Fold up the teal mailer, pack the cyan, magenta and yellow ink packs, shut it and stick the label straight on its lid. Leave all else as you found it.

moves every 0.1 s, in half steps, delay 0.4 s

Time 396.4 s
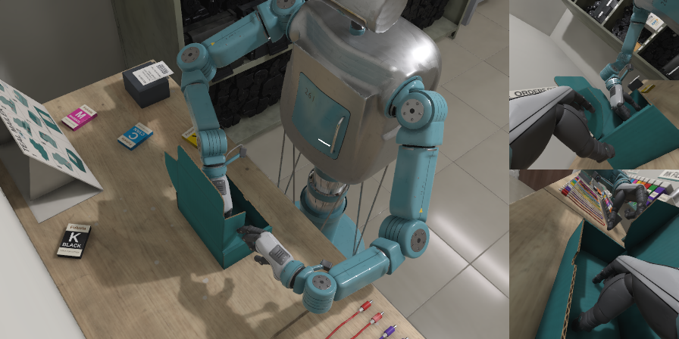C551 R494788440500600499519499402052t514499625i515587628m506545563e471731534 L513763404447571547553571453048t515496624i515411626m506457574e604754408

L510504485
L499502497
hold
hold
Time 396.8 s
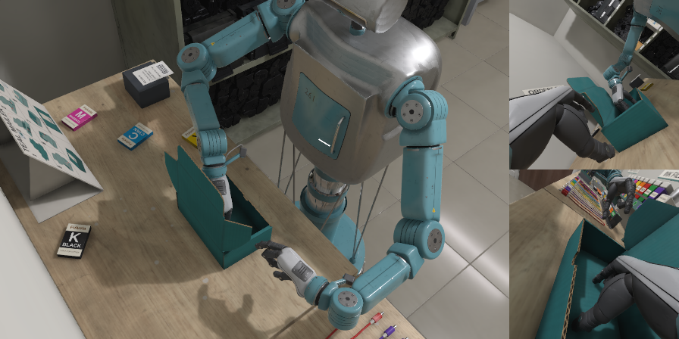C551 R494788441500600499519499402052t514499625i515587628m506545563e471731534 L524763394445571544555571456048t515496624i516410625m506457574e612751406

R496492509e493488507 L506496521492496487500t500505500i500495500
R495452511e484468509 L512488544483490474500t500510500i500490500
R497414505 L516484559478490468500
R498402506t500488498i500517497m500499509 L515484563478490471500
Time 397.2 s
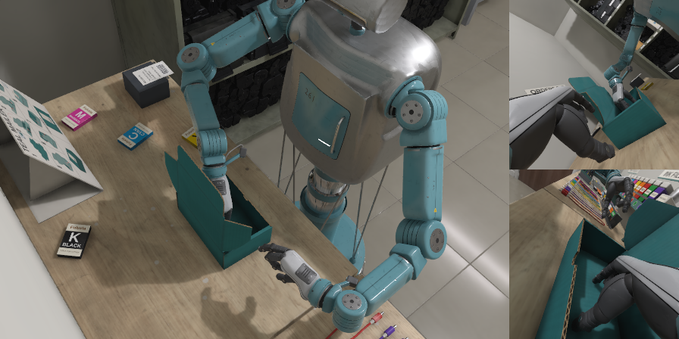C551 R494788441500600499519499402052t514499625i515587628m506545563e471731534 L525763393445571544555571456048t515496624i516410625m506457574e614751406

R494414513497498498500 L505488561480490472500t500501500
R494450513m500500507 L498494539488494482500
R497484508m500500505 L497496515496498492500
hold
